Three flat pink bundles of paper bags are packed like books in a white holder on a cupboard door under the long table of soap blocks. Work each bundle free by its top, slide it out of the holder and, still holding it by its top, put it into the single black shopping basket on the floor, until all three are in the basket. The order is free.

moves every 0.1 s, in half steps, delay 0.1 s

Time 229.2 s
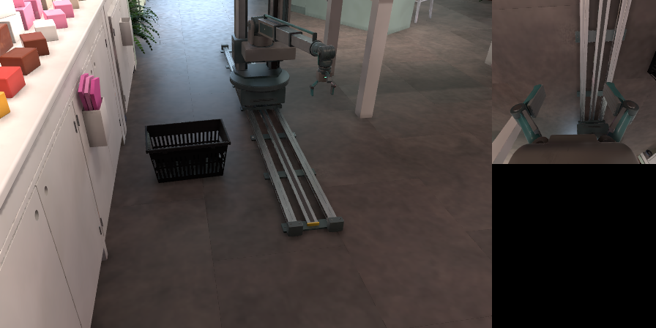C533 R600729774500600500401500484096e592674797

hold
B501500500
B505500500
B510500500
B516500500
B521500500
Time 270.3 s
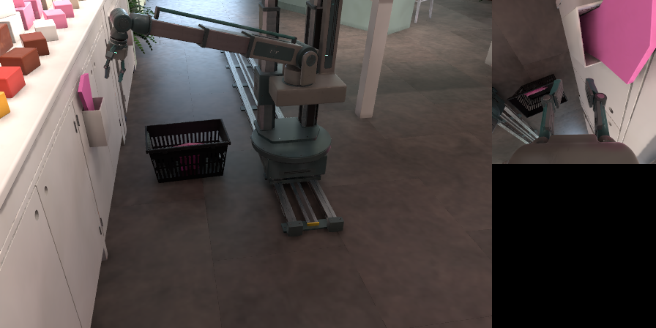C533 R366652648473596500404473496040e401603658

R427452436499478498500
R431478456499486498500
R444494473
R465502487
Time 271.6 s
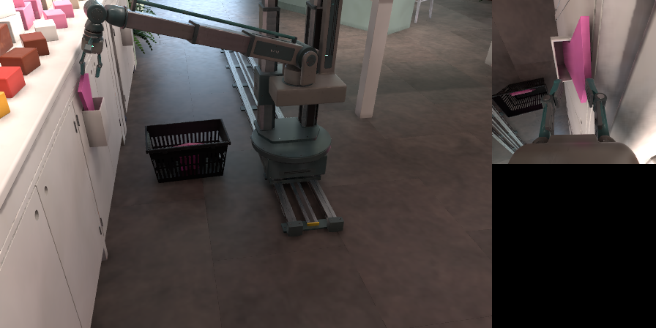C533 R352647637475597496405474484040e387600651

R511508501
R520506503
R526504505
R533504505
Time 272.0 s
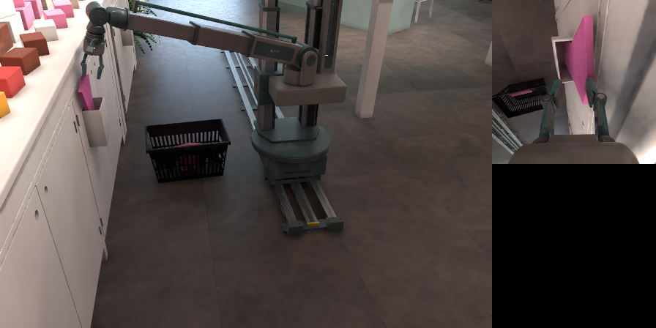C533 R354648637474597496405474484040e390601651

R535502506
R537494506
R535486506
R526486505
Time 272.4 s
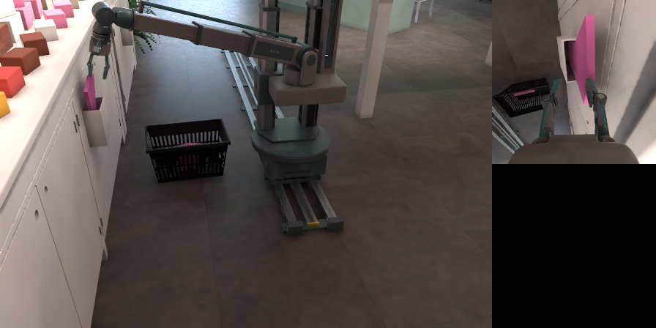C533 R359648638475597496405474484040e394601652

hold
hold
hold
hold
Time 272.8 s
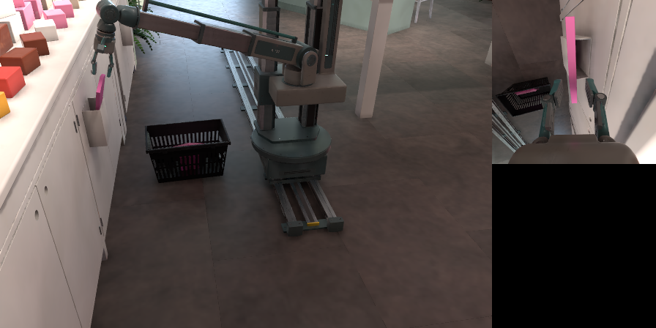C533 R362647639475597496405474484040e397600653

R495518497500500500488
R491536496
R487548498
R487544498
R491530498
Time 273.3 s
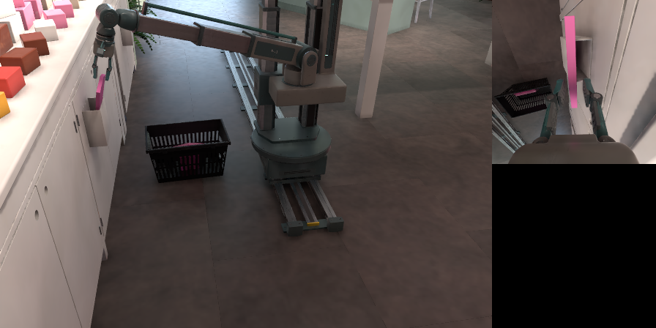C533 R361652638475597496405474484028e395605652

hold
R500504500
R500500500499500502481
R500500500
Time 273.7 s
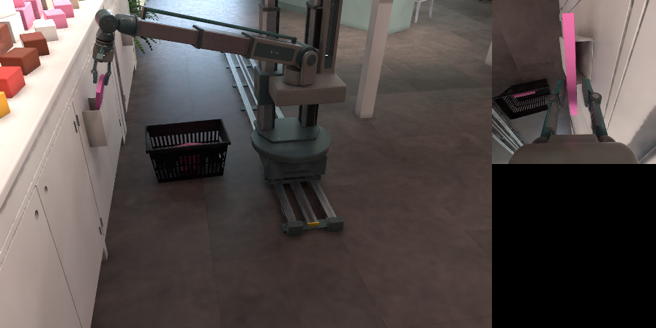C533 R360655638475597496405474484028e395607652

hold
R500500500500500500500
hold
hold
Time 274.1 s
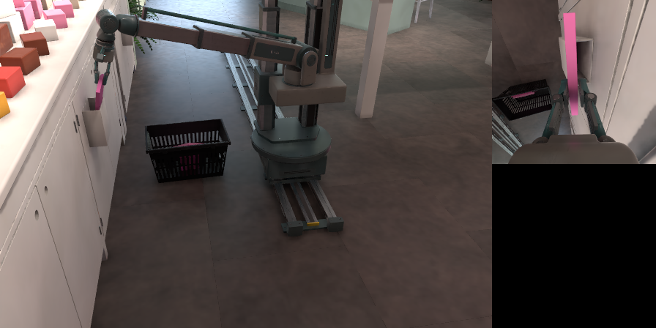C533 R360655638474596496405473484013e396607652

R502498499
R506480500
R511458501500500500497
R520426505
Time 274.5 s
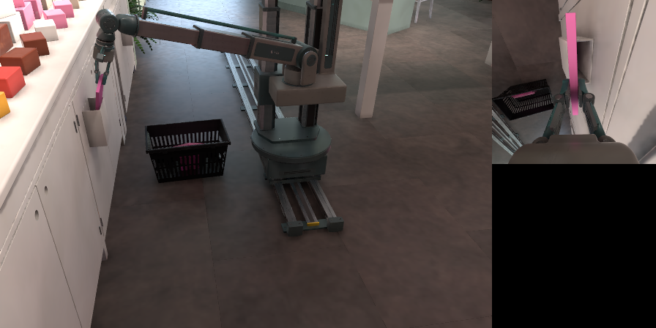C533 R360653638474596496405474484011e396605652

R526400505
R533380505
R535368506
R535368506
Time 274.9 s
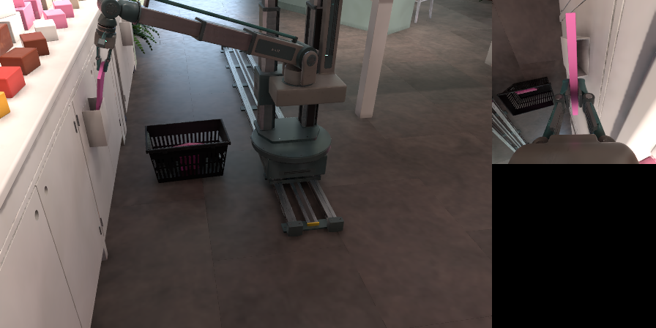C533 R365636639474596496405473484011e401588653

R533372507
R529392506
R523416506
R513450502
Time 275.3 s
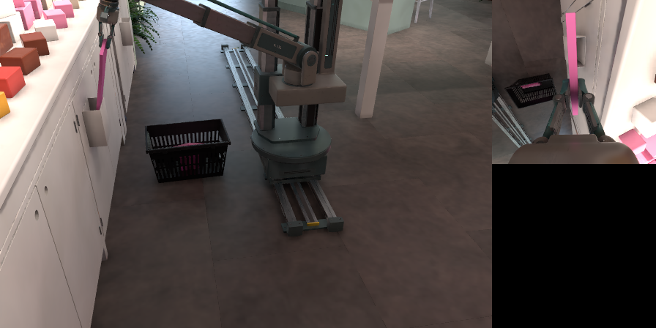C533 R370616640474596496405473484011e405571654

hold
hold
hold
hold
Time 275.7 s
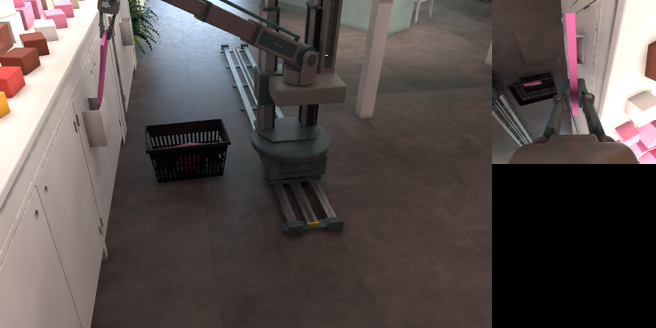C533 R372611640474596496405474484011e405568654

R520500505
R541504513500502500500
R567518530501508502500
R579536550502514501500
R573560572503524503500
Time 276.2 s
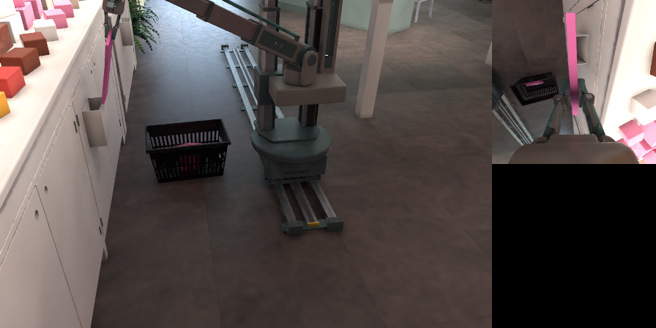C533 R379613643473596496405473487011e415571657

R557578589503532503500
R543592598504536505500
R536596602504538505500
R532598603504540505500
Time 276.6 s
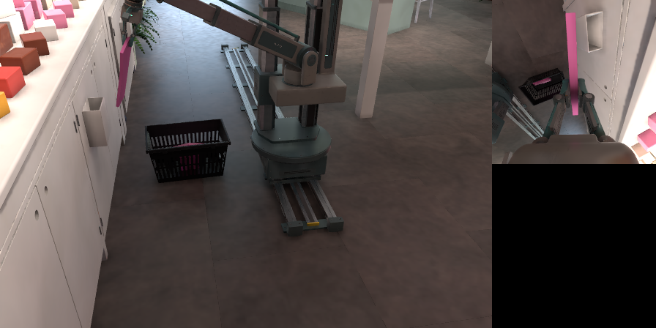C533 R389626657471596503404471503011e426585668

R530598604504540505500
R532598603504540505500
R534596603504540505500
R533598605504540505500
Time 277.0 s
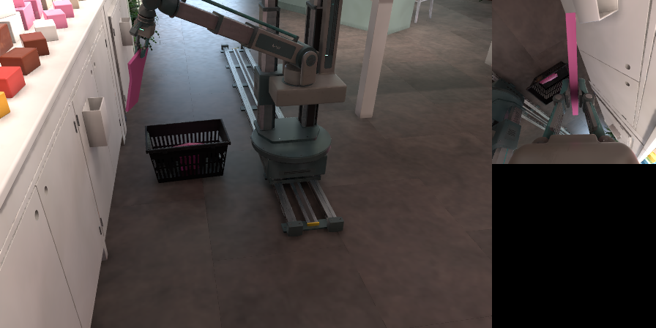C533 R394643675470595512409468525011e433601680

R532596603504540505500
R533598605506540505500
R532596603506540505500
R534598603504540505500
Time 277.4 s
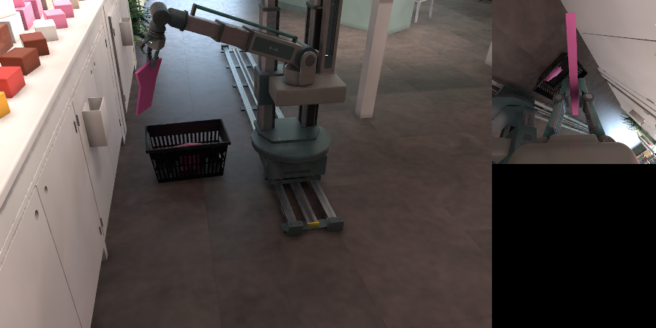C533 R400660693471593521418464545011e439617692

R534596603504540505500
R534596603504540505500
R532596603504540505500
R532598603504540505500
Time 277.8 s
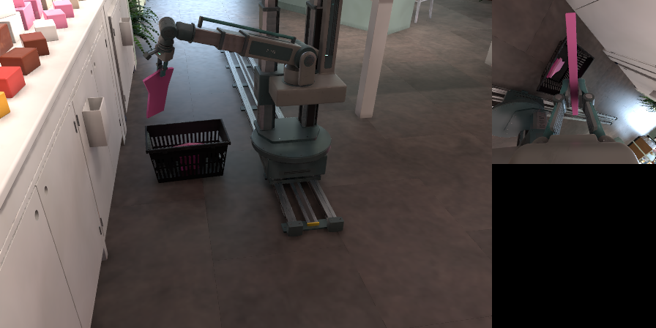C533 R406676710474592529432461562011e444632703

R534598603504540505500
R534598603506540505500
R534600601506540505500
R532604595504538505500
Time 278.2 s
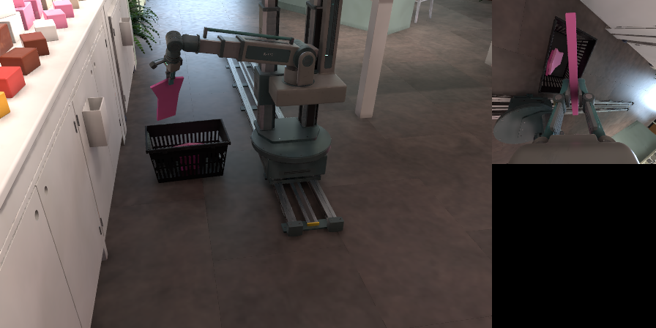C533 R412693727479591537449458575011e447648715

R530608589504536505500
R528614581504532505500
R524620574503528503500
R521626565503524503500
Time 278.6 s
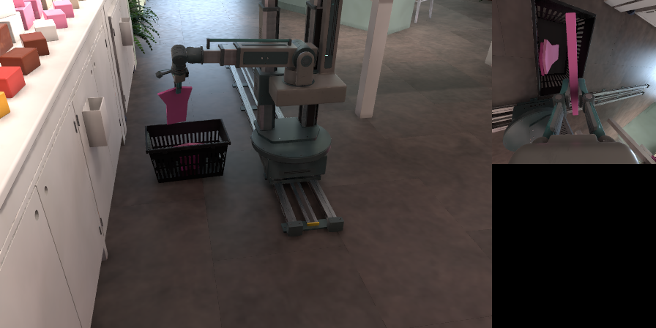C533 R417712743485589543467455583011e450664725

R518630555501522502500
R515634544501518502500
R512638534501514502500
R509640524
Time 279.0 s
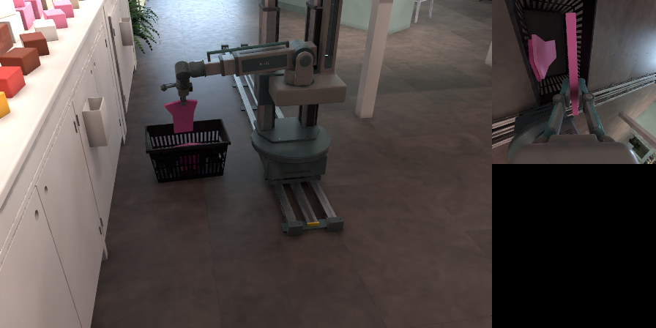C533 R420735752489589545478454586011e450683730

R506642515501506502500
R505638509
R503630503500502500500
R500610500
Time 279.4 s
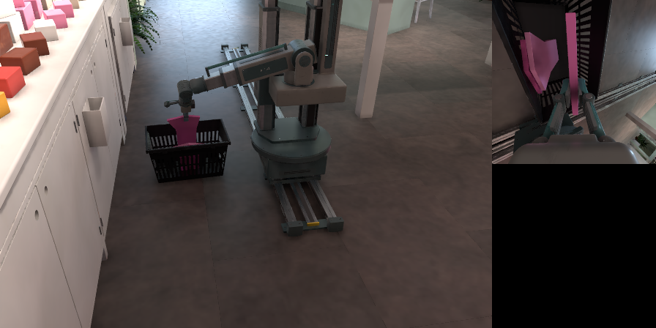C533 R421758754490588546482453586011e450703732

R500586500
R500552500
hold
hold
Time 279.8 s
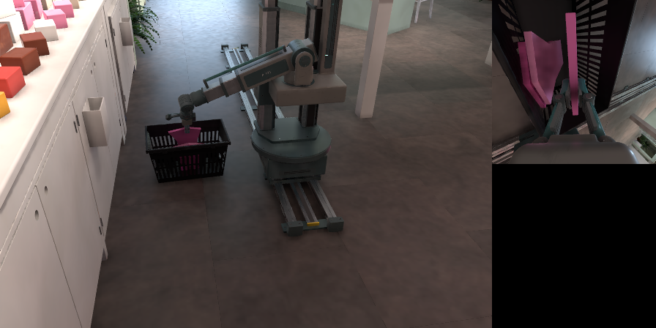C533 R421772755490588546482453586011e449713732

hold
hold
R499520498
R499538498
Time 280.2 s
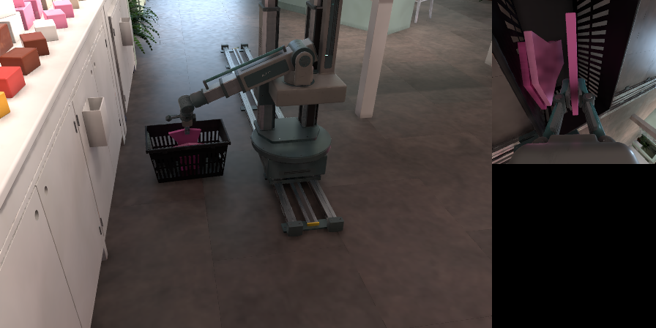C533 R421773755490588546482453586011e449713732

R500554500
R500556500
R500550500
R500538500500500500515
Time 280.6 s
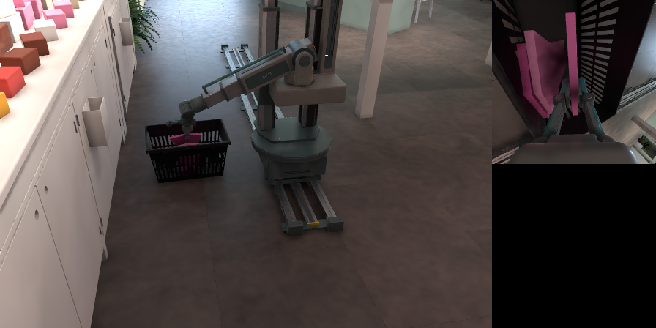C533 R421782754490588546482453586011e449721732

R502522499
hold
hold
hold
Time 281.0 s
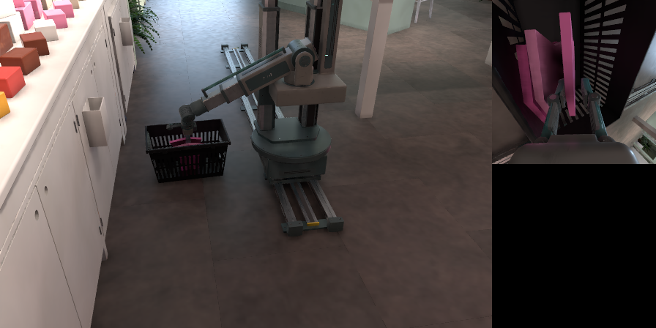C533 R421785754490588546482453586026e449724731

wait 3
R500486494
R502470485
R505452476
R507438473
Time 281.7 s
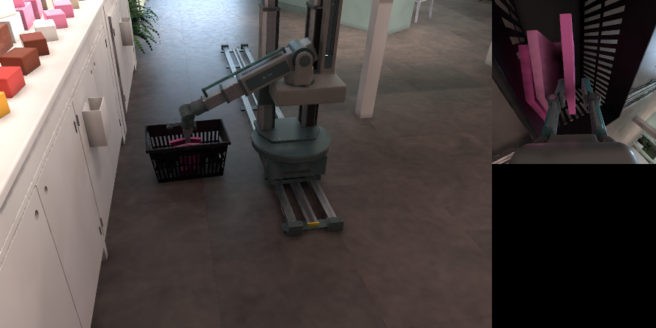C533 R421782753490588546482453586026e449720730

R506424477
R504408484500500500540
R502396493500500500540
R501386498500500500540
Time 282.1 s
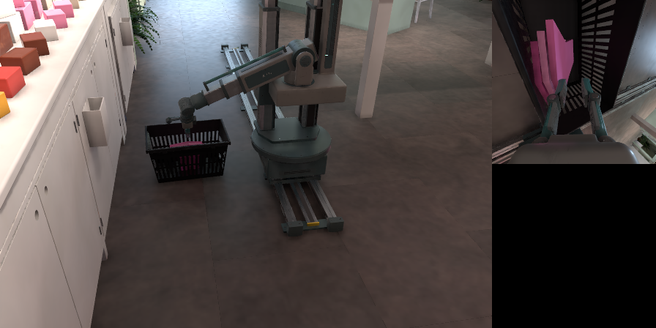C533 R422769749490588546482453586026e451708727

R500390500500500500540
R501402502500500500540
R501424502500500500540
R501444502500500500537
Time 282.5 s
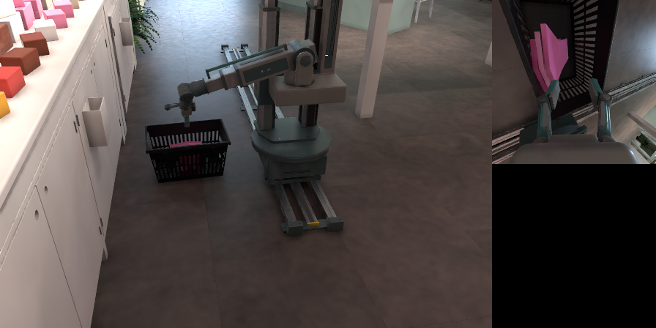C533 R422751749490589545482453587066e451693728

R500468500
hold
hold
hold
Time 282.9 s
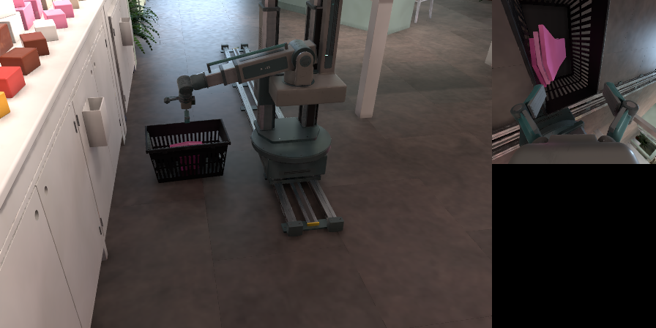C533 R422745749490589545482454587096e452690728

hold
hold
hold
hold
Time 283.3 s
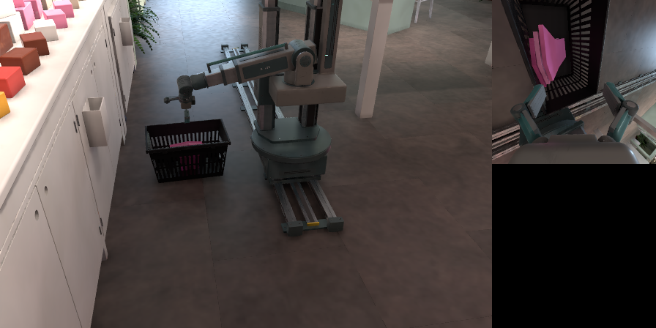C533 R422745749490588546482453587096e452690728

hold
hold
hold
hold
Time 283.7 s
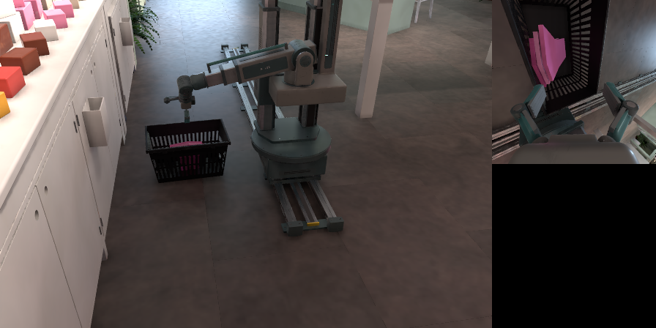C533 R422745749490588546482453587096e452690728

done
